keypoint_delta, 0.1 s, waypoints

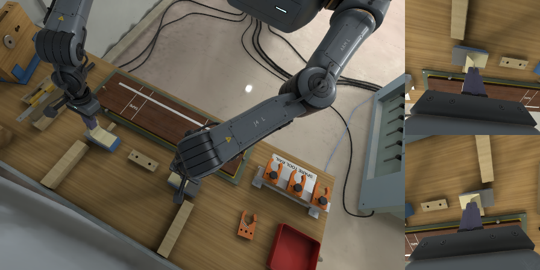R -313 671 327, -5 98 -21, -89 6 46, 0. L 18 671 157, -5 100 3, -89 -6 46, 0. Base. Camera 812, 10 90 41, 99 -11 0

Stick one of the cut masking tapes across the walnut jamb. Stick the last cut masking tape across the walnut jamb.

R505482497507499497507500497 L495482503492499502492500502 B500500500
